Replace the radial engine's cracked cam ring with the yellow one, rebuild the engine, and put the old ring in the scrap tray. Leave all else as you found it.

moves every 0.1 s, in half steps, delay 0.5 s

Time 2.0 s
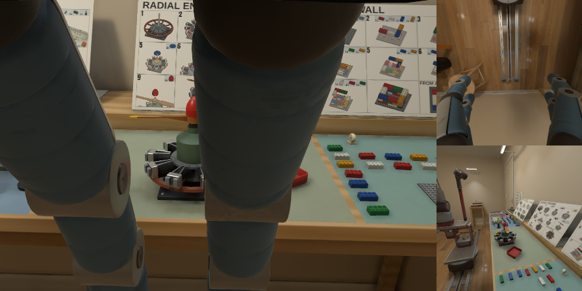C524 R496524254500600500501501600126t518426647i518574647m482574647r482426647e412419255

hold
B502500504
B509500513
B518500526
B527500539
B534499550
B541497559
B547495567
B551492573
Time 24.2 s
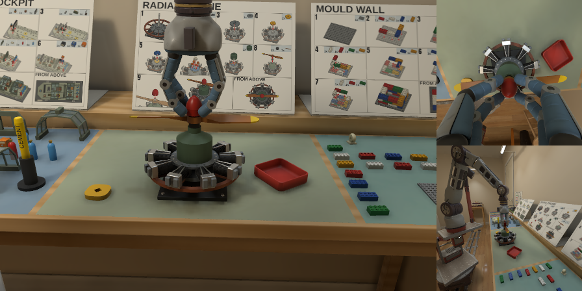C524 R489550405500600500599500483018t518483647i518517647m482517647r482483647e455427342

R500500500500610500500
R500498500500602500500
R500500500500564500500
hold
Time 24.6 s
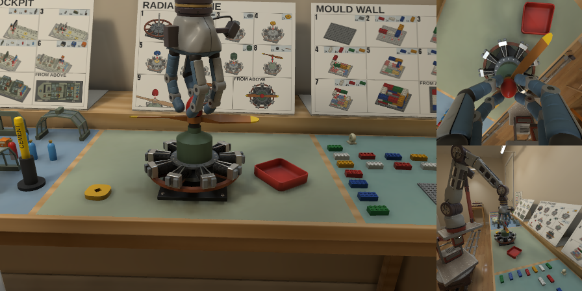C524 R489550405500600500555500417018t518483647i518517647m482517647r482483647e455427342

hold
hold
Rt500504500i500496500m500497500r500505500
Rt500506500i500495500m500495500r500506500
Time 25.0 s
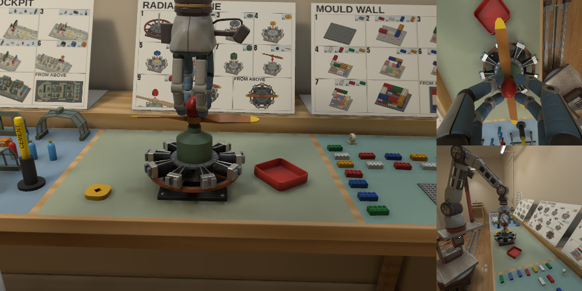C524 R489550405500600500483500401018t518483647i518517647m482517647r482483647e455426342

Ri500495500m500495500r500506500
Rt500504500i500495500m500495500r500505500
Rt500504498i500495498m500496498r500506497
Rt500508496i500489495m500489495r500513494
R500500500500476500500t500511495i500486493m500486493r500517492
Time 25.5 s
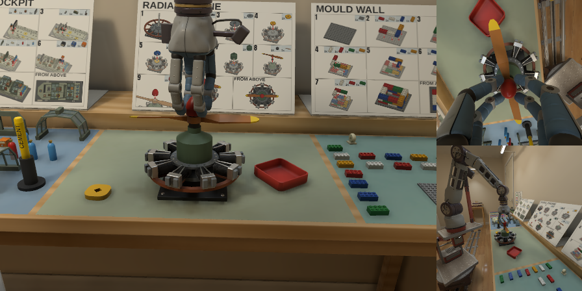C524 R489550405500600500480500402014t518485647i518515647m482516647r482485647e455427342

R500498500500432500500
R500498500500402500500t500510495i500486493m500487494r500518491
R500498500500392500500m500487494r500516492
R500496500500390500500t499509496i500486494r500515493
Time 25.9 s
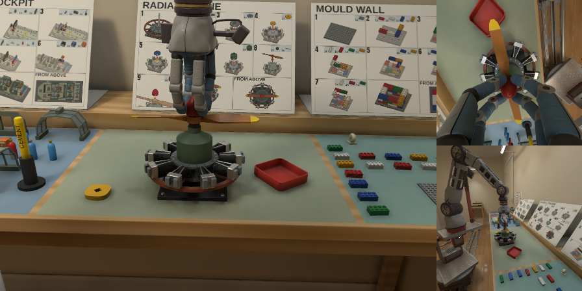C524 R489550405500600500480500402005t518489647i518510646m482511646r482489647e455427342

R500496498500390500500i500487494m500489495
R500496498500392498500t499508497r500514494
R500496500500392498500i500488495m500490496r500513494
R500496500500390500500t499507497i500489495m500491496r500512495
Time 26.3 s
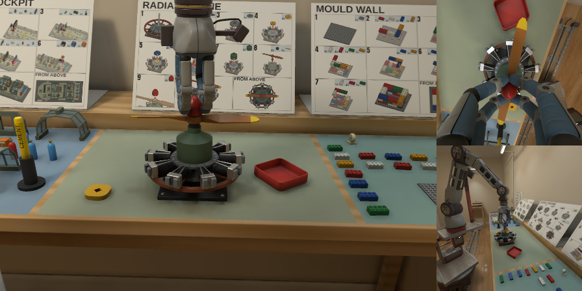C524 R489551405500600500532500405000t519493645i518508645m482507644r482492645e455427342

R500498498500390500500t499506498i500490496m500492497r500511496
R500498498500390500500t499505498i500491497m500494498r500509497
R498498498500390500500t499504498i500493497m500495498r500507497
R500498498500390500500t499503499i500494498m500496499r500506498
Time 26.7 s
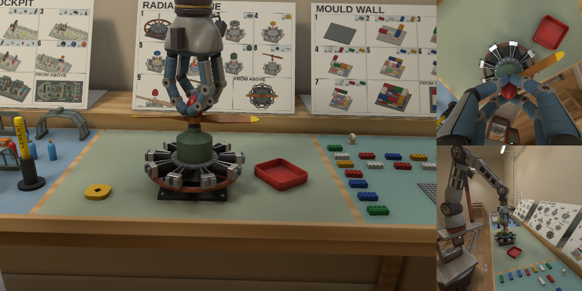C524 R489550405501600500591499458000t519493645i518508645m482507644r482493646e455427342

R500498498500390500500t499501499i500495498m500497499r500503498
R500498498500390500500t499500500i500496499m500498500r500502499
R500498500500390500500i500497499m500499500r500501499
R500500498500390500500t499500500
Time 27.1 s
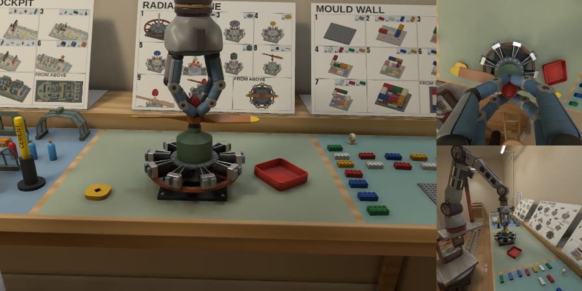C524 R489550405500600500593500538000t519493646i518509646m482508645r482493646e455427342

R500500498500390498500t499499500i500498500m500500499r500501500
R500500498500392498500m500501500
R500500498500392500500i500498500
R500500498498390500500r500500499
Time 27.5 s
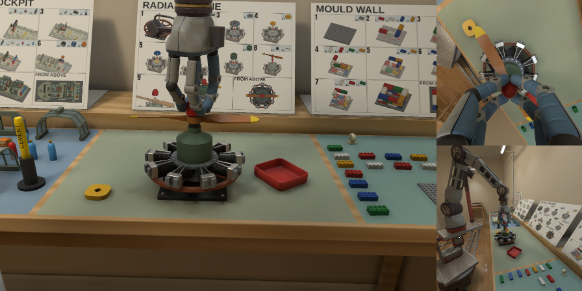C524 R489550405500600500535500594001t519493646i518509646m482509646r482492646e455427342

R500500500500390498500i500498499
R498500500500390500500i500498499
R498500498500390500500i500498499r500501500
R500500498500390498500t499502500i500496499m500498500r500503499
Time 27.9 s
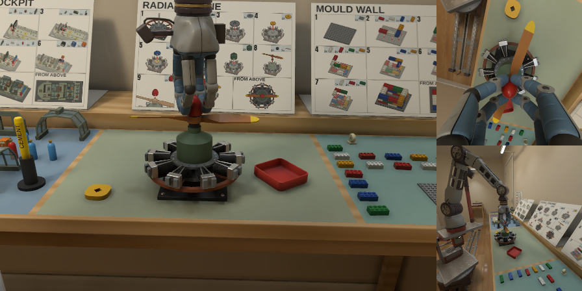C524 R489550405500600501457500590002t519492646i518510647m482509646r482492646e455427342

R500500498500390498500t499503499i500495498m500497499r500505498
R500500498500390500500
R500500498500390500500t500502499i500496499m500498499r500504499
R500500498500416500500t500501499i500497499m500499499r500503499
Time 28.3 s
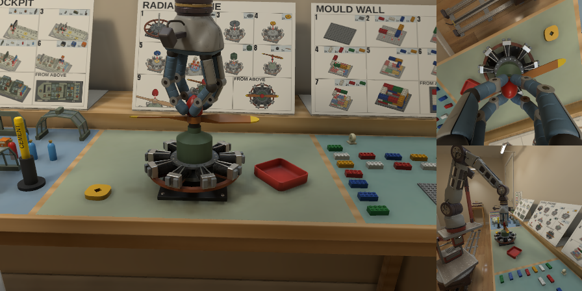C524 R489550405500600500404500530002t519491646i518509646m482509646r482491646e455427342

R500500498500458500500i500498499m500500499r500502499
Rm500501500r500502499
Rt499501500m500499500r500503499
Rt499504499i500495498m500496499r500506498
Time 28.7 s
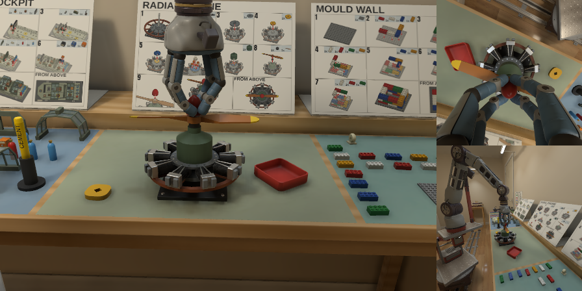C524 R489550405500600500413500450001t519492646i518509646m482508646r482491646e455427342

Rt499503499i500496498m500497499r500505498
Rt499498500i500501500m500502500r500500499
R500500498500504500500t499494500i500506500m500507501r500494500
R500500498500506500500t499493500i500508501m500508501r500493500
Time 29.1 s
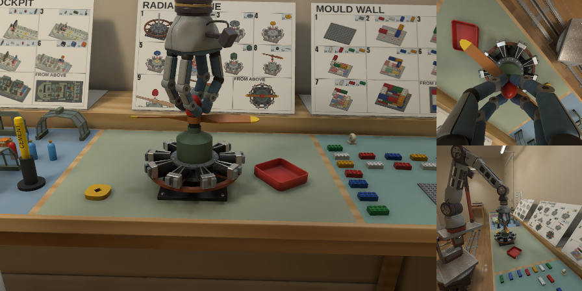C524 R489550405500600500431500428001t519491646i518509646m482508646r482491646e455427342

R502500500500530500500t500493500i500508501m500509501r500493500
R502500500500570500500t500495501m500505501r500493501
R500500500500598500500t500498500i500501500m500502500r500497500
R500500500500608500500t500501500r500499500
R500500502500610500500t500501500m500499500r500501500
R500500500500610500500
R500500500500608500500
